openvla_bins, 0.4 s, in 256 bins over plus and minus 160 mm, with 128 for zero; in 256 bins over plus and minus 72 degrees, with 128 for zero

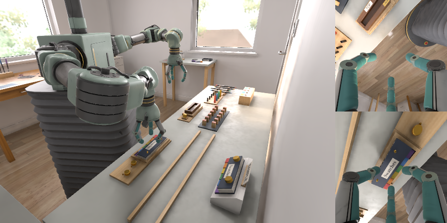R -70 104 721, 4 89 45, -87 -19 46, 57, tips 0 -36 146, 31 18 146, -32 18 146. L 45 -194 1086, 3 90 43, -70 33 -64, 75, tips 0 46 146, 39 -23 146, -39 -23 146. Base. Camera 460, -3 -90 -43

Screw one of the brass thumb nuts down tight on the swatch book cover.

127 90 111 126 128 128 102 128 128 128 128 128 128 128 128 128 128 128 128 128 128 128 134 128 128 128 128 128 128 128 128 128 128 128 128
